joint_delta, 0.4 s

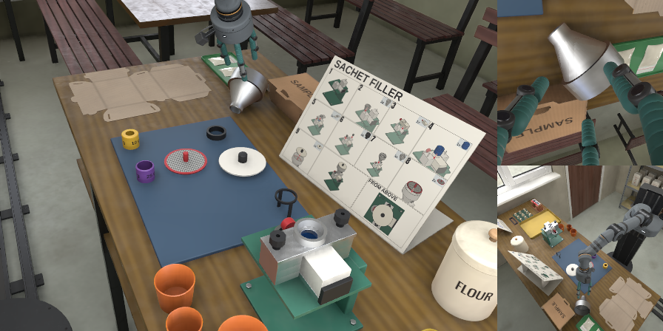R joints -23 35 75 40 13 57 -79, 821 32 164, 39 27 -88, -58 81 -1, 74. Torso joints 928. Base. Camera 180 -971 710, 45 66 -60, 85 -53 7

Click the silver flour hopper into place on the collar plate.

R504499501499502503495500 B503541501
